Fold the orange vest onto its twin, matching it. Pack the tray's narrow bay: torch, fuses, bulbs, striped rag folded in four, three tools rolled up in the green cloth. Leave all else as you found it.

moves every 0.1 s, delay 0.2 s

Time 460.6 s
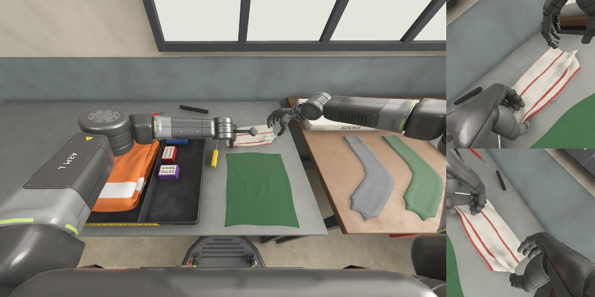C553 R560622375501600500454500589048t515516624i521578625m504580625r488579622l472582609e612542295 L511633364509600499486501401030t515476625i521431625m504430625r488431622l473429609e430564315 E500550

R500500501500512500500
R500501501500512500500
R500502500500512500500
R500502500500511500500
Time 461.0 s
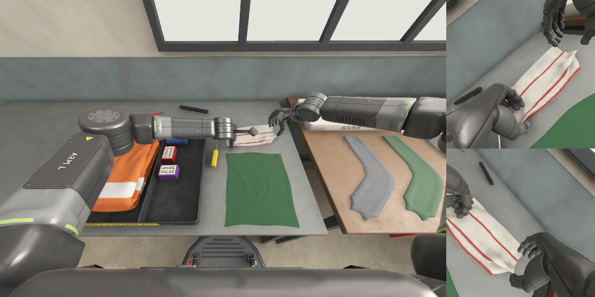C553 R560622375500600500472500596048t515516624i521578625m504578625r488579622l472581609e611541296 L511633364509600499486501401030t515476625i521431625m504430625r488431622l473429609e430564315 E500550

R500502499500510500500e497501503
R500502499500507500500
R499501499500505499500
R499500500500503499500
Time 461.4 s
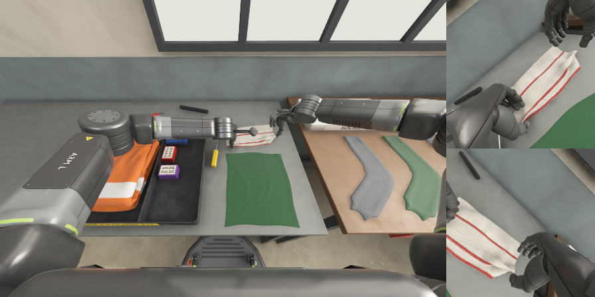C553 R561623376500600500485500599048t515516624i521578625m504578625r488579622l472581609e611542296 L511633364509600499486501401030t515476625i521431625m504431625r488431622l473429609e430564315 E500550

hold
hold
R499499499
hold
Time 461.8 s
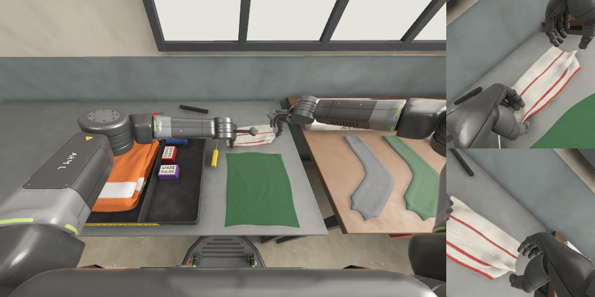C553 R561624376501600500490500599048t515516624i521578625m504578625r488579622l472581609e610542297 L511633364509600499486501401030t515476625i521431625m504431625r488431622l473429609e430563315 E500550

Lm499497502
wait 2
R500500498501500500500t500504500i500495500m500495500r500496500l500495500
R501501496501499501500t500510500i500490500m500490500r500490500l500489500
R503502494502498501500t500511500i500488500m500489500r500488500l500489500
R504503493502498501500t501508499i500496499m500498499r500494500l501495500
R503505493502498500500t500499500i500498500m500498500l501498500 Lm500497501
R502506494502498500500t500499500r500499500l500499500
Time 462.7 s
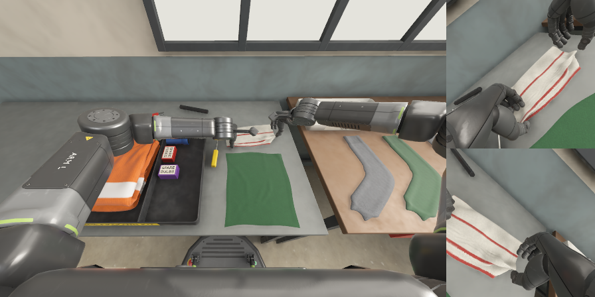C553 R561625375500600501489499599030t515524624i521569626m504569626r488570622l472571609e611543296 L511633364509600499486501401030t515476625i521431625m504431625r488431622l473429609e430563315 E500550

R501507496t501512497i500492498m500495499
R501508498t500501500i500498500m500498500
R500509500t500503500i500498500m500498500
R499509500t501512497i500493499m500496499
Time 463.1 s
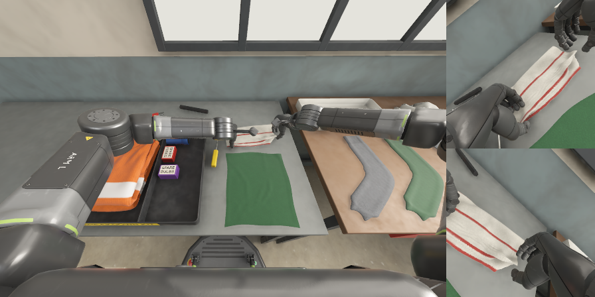C553 R563627373499600504486496599023t515528624i521565625m504567625r488567622l472569609e614545294 L511633364509600499486501401030t515476625i521431625m504430625r488431622l473429609e430564315 E500550

R499507500t500501500i500499500m500499500
R499504501t499495502i500504501m500502501 Lm500498502
Rm500503501
Rt500495501
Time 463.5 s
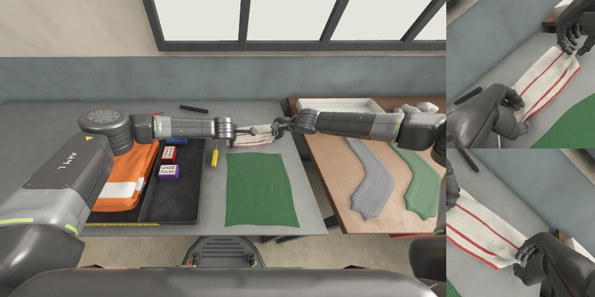C553 R563631373499600504486496599010t516537622i521560624m504563625r488567622l472569609e613547294 L511633364509600499486501401030t515476625i521431625m504430625r488431622l473429609e430564315 E500550

hold
hold
Lm500497501
R499499500
R499499501
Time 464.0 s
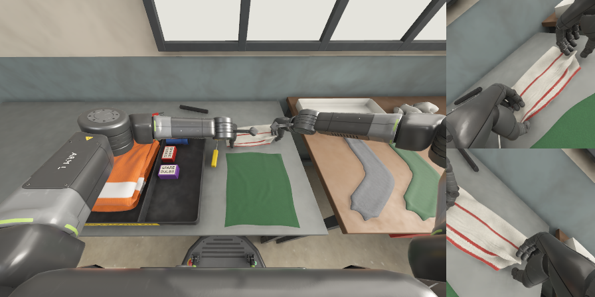C553 R563632373499600504486496599023t515528624i521566626m504566626r488567622l472569609e613548295 L511633364509600499486501401030t515476625i521431625m504431626r488431622l473429609e430563315 E500550

R499499503
R499499505e495498505
R499498506e494497506
R498497507
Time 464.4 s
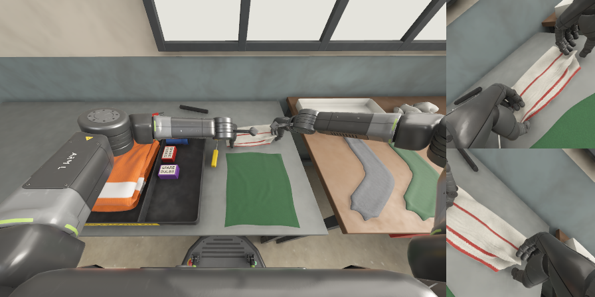C553 R563632374499600503486496599023t515528624i521566626m504566626r488567622l472569609e612548295 L511633364509600499486501401030t515476625i521431625m504431625r488431622l473429609e430564315 E500550

R498495506
R499494505
R499493504
R498493504
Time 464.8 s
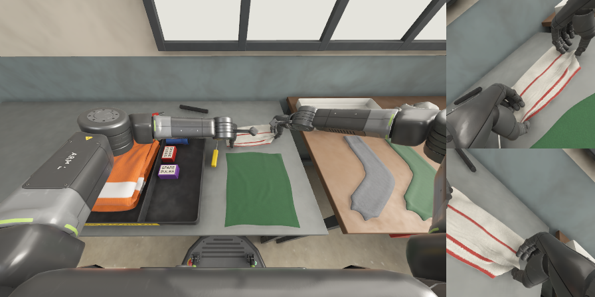C553 R563631377499600504486496599023t515528624i521566626m504566626r488567622l472569609e610546297 L511633364509600499486501401030t515476625i521431625m504431625r488431622l473429609e430563315 E500550

R498494504
R498494504
R498495505
R498497506 Lm499497501
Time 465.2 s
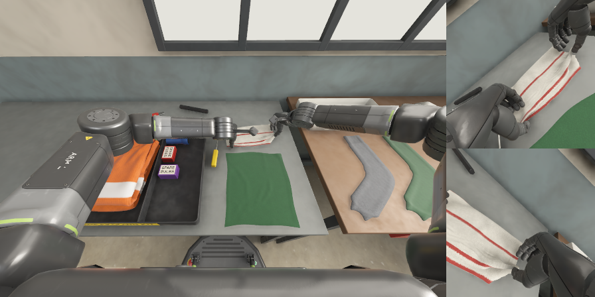C553 R562629379499600503486496599023t515528624i521566626m504566626r488567622l472569609e609545298 L511633364509600499486501401030t515476625i521431625m504431625r488431622l473429609e430563315 E500550

R498498507
R498499507
R498499506
R498499506
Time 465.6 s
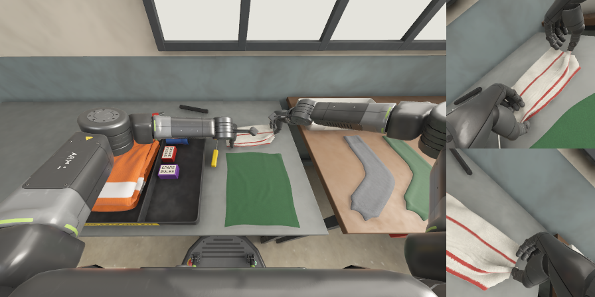C553 R562628381499600504486496599023t515528624i521566626m504566626r488567622l472569609e608545299 L511633364509600499486500401030t515476625i521431625m504430625r488431622l473429609e430563315 E500550

R498498505 Lm500498502
R498499504
R499499503
R499499501
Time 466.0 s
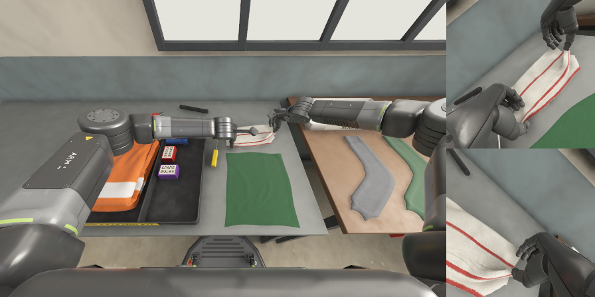C553 R561628384499600503486496599023t515528624i521566626m504566626r488567622l472569609e606545300 L511633363509600499486501401030t515476625i521431625m504431625r488431622l473429609e430563315 E500550

hold
hold
R499501499
R499503499
R498505499 Lm500497501
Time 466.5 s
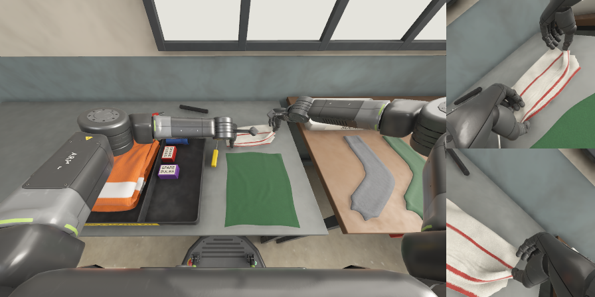C553 R561628385499600504486496599023t515528624i521566626m504566626r488567622l472569609e606546301 L511633364509600499486501401030t515476625i521431625m504431625r488431622l473429609e430563315 E500550

R498505499
R498504499
R498504499
hold
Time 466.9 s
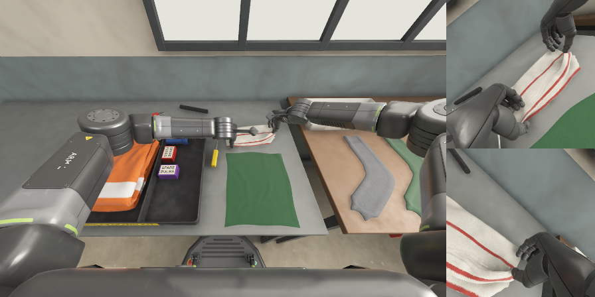C553 R561631384499600504486496599023t515528624i521566626m504566626r488567622l472569609e605547301 L511633363509600499486501401030t515476625i521431625m504431625r488431622l473429609e430563315 E500550

hold
hold
R499500499
hold
R499500499
R499501499
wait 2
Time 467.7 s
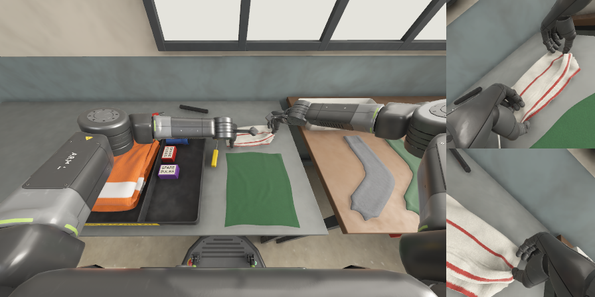C553 R560632384499600504486496599023t515528624i521566626m504566626r488567622l472569609e605548301 L511633364509600499486501401030t515476625i521431625m504430625r488431622l473429609e430563315 E500550

hold
hold
R499501499
Lm499498502
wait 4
Rt501499501
Rt501493501i500505500m500505500r500505500l500505500 Lm500497501
R500501498t501486500i500511500m500511500r500511500l500510500
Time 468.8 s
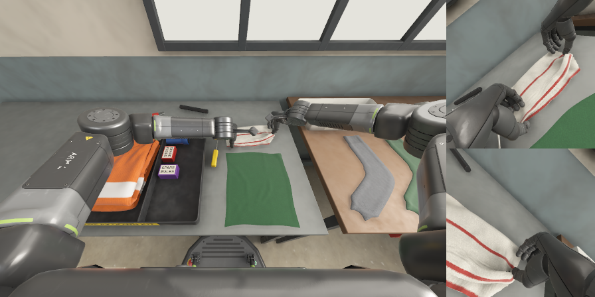C553 R560632384499600503486496599023t515528624i521566626m504566626r488567622l472569609e605548302 L511633364509600499486501401030t515476625i521431625m504431626r488431622l473429609e430563315 E500550

R500500496t501478500i500515500m500515500r500513500l500515500
R500500495t501472498i500519500m500517500r500515500l501516500
R500500496t501472497i500519499m500515500r500515500l501512499
R500500496t501481497i500516499
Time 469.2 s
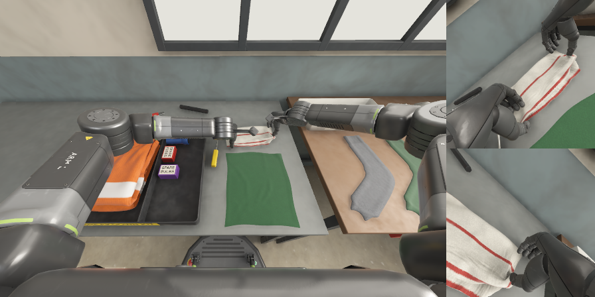C553 R561632383499600503486497599060t515507625i521582626m504582626r488581622l472585609e605548301 L511633364509600499486501401030t515476625i521431625m504431625r488431622l473429609e430563315 E500550

R499499496t500498500i500504500l500504499
R499499496t499507502i500497500m500499499r500500499l500501500
R499500496t499520503i500490501m500495500r500494500l500495501
R500501496t500530501i500485500m500492499l500495501
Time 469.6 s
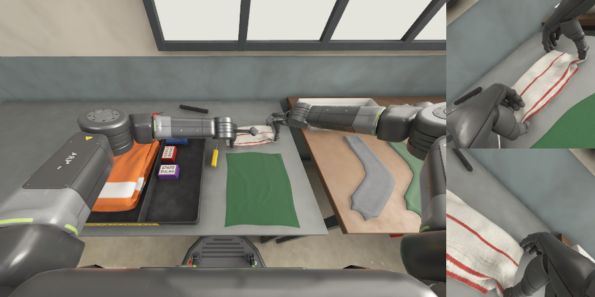C553 R561633382499600504486496599085t516493623i521594625m504591626r488591622l473592608e606548300 L511633363509600499486501401030t515476625i521431625m504431625r488431622l473429609e430563315 E500550

R500501496t501532499i500485500m500492500r500495500l500496500 Lm500498501
R500502496t501519498m500493499r500494500l500495500
R500502496t501509498i500491499m500490500r500490500l500491500
R500501496t500501499i500493499m500489500r500486500l500487500
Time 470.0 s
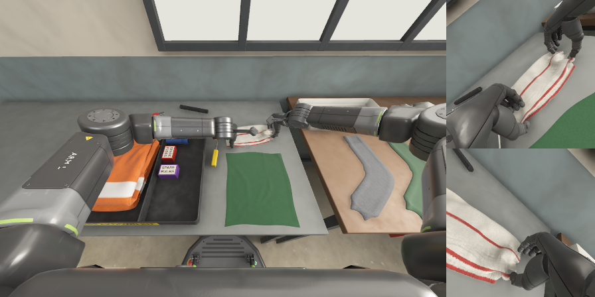C553 R561632381499600503486497599041t515523624i521577625m504582625r488585621l473586609e607548300 L511633364509600499486501401030t515476625i521431625m504430625r488431622l473429609e430563315 E500550

R500500496t500498500r500488500l500488500
R500500496m500495500r500491500l500491500
R500500496t499497501r500494500l500495500
R500501496t499497501l500497500
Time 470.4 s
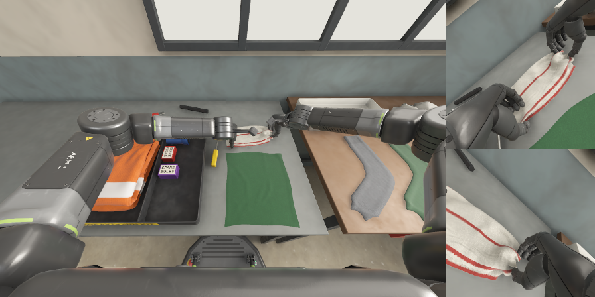C553 R561633380499600504486496599029t516526623i521570625m504571625r488570622l473571609e608548299 L511633364509600499486501401030t515476625i521431625m504431625r488431622l473429609e430563315 E500550

R500501495m500499500r500498500l500498500
R500501495t500497501i500499501r500498500l500498500
R500501496 Lm500498502
Rm500499501
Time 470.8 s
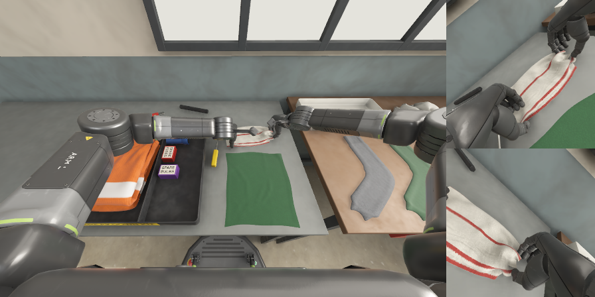C553 R561633379499600504486496599029t515526623i521570625m504569625r488565622l472567609e609549298 L511633364509600499486501401030t515476625i521431625m504431625r488431622l473429609e430563315 E500550

Ri500498500r500499500l500498500
Rm500498500r500498500
Rt500499501i500498500l500498500
hold
Rt500493501i500505501m500506501r500507501l500506501
Rt500484501i500516501m500517501r499521501l499518501
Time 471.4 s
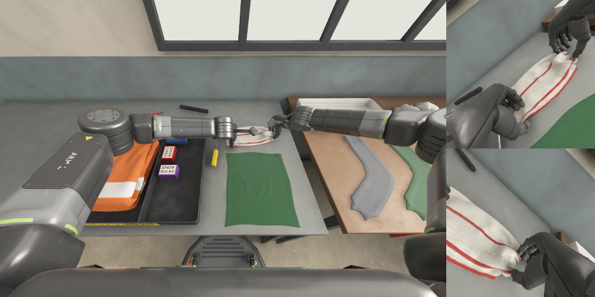C553 R561633378499600504486496599027t515525624i521568626m504567625r488562622l472564609e609549298 L511633364509600499486501401030t515476625i521431625m504431626r488431622l473429609e430563315 E500550

Rt500477500i500523500m500523500r500526500l499527499
Rt500479500i500520499m500518499r500518500l501519498 Lm499497501
Rt500483499r500512499
Rt500488498i500503499r500506499l501504498
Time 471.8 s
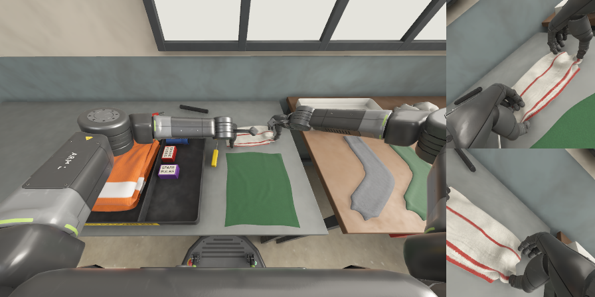C553 R561632378499600504486496599068t515507625i521590626m504589626r487587622l471590609e609548298 L511633364509600499486501401030t515476625i521431625m504431626r488431622l473429609e430563315 E500550

hold
hold
R499500499
Rt501500500
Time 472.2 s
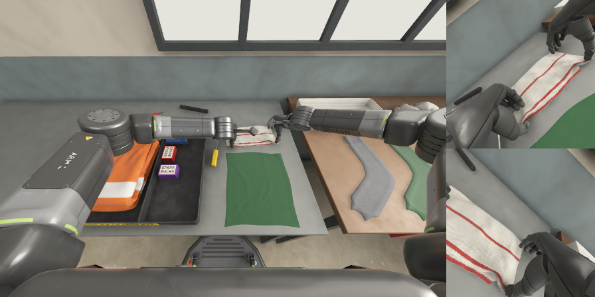C553 R561633378499600503486497599081t515496623i521592625m504592625r487593622l473591609e609548298 L511633364509600499486501401030t515476625i521431625m504431625r488431622l473429609e430563315 E500550

R499499499t501501501 Lm500498501
Rt501502501
Rt501503501
R499499499t501504501
Rt501504501
Rt501505501
hold
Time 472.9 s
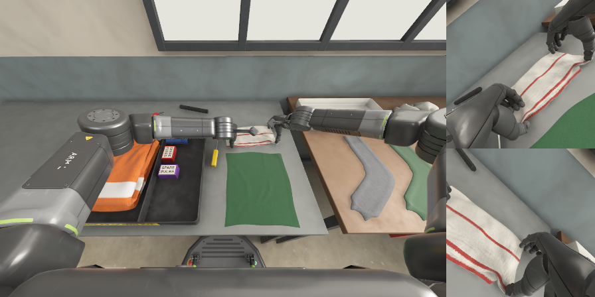C553 R561633378499600503486497599079t515498624i521593625m504592625r487593622l473591609e609548298 L511633364509600499486501401030t515476625i521431625m504431625r488431622l473429609e430563315 E500550

Rt500504500 Lm500498501
R500499500t500504500
Rt500504500
hold
R499498499
R499499499
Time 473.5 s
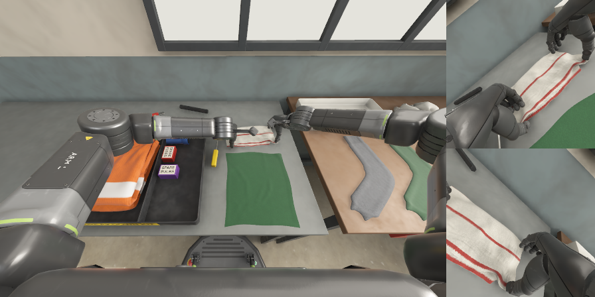C553 R561632378499600503486497599075t515503624i521593625m504592625r487593622l473591609e609548298 L511633364509600499486501401030t515476625i521431625m504431625r488431622l473429609e430563315 E500550

Rt500501500
Rt500500501
Rt500499500
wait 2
R499494499500498499500t500504500i500493500m500494500r500494500l500494501 L499497499499501500500
R499489499500497499500t500509500i500488500m500489500r500489500l500489501 L499492499499501501500m500498502
R499482500501495500500t500512500i500487500m500488500r500488500l499490500 L499484499
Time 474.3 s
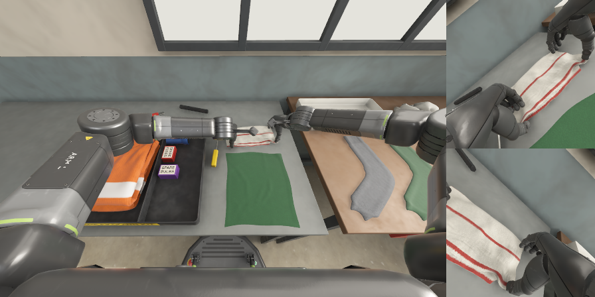C553 R561632378499600503486497599074t515503624i521592625m504592625r487593622l473591609e609548298 L511633364509600499486500401030t515476625i521431625m504430625r488431622l473429609e430563315 E500550

R500478499500493500500t500511500i500487500m500488500r500488500 L499478499500502501500m500501500
R500477499500489500500t500510500i500490500m500489500r500489500l499494499 L497473500500504501500m500502499
R500480499499486500500t500508500i500495500m500495500r500495500l500496500 L495471500501505502500e494480501
R501486499499484500500t500503500i500497500m500497500r500496500l500497500 L491473500502506502500m500501499
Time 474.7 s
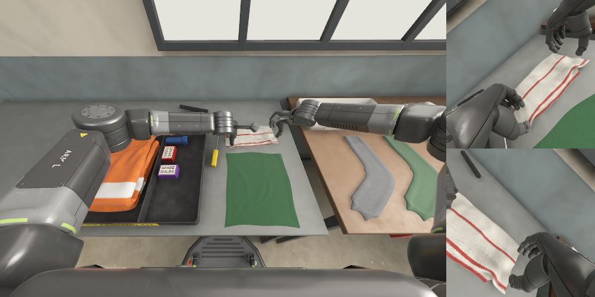C553 R562625378500600503476497597042t515517625i521574625m504575625r487576622l472577609e611543296 L510625363507600498483499402031t515476625i521431625m504430626r488431622l473429609e429559315 E500550

R502488501500482500500t500499500i500500501 L488477500502507502500
R502492500500482499500t501512497i500493499m500495499 L484481501502507502500
R502492500499482499500t500502500i500499500m500499500 L483483501503507501500
R501494499499482499500i500501500 L481484501503507501500
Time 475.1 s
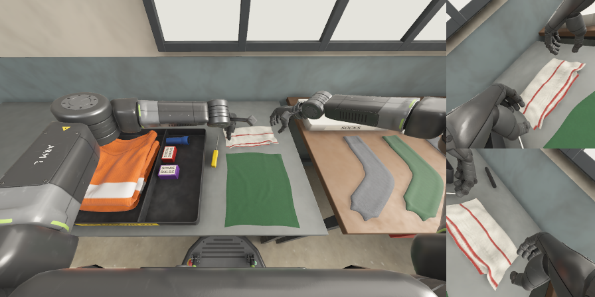C553 R562621378499600502457497590036t515520625i521572626m504572625r487572622l472574609e612542295 L507617364504600500475501403030t515476625i521431625m504431625r488431622l473429609e425554315 E500550

R501495499499481499500 L480486501503507501500
R501496499499481499500e498512502 L480487501503507501500
R502496500499481499500e496510503 L480489501503506500500
R501497500500482500500 L480491501502506500500
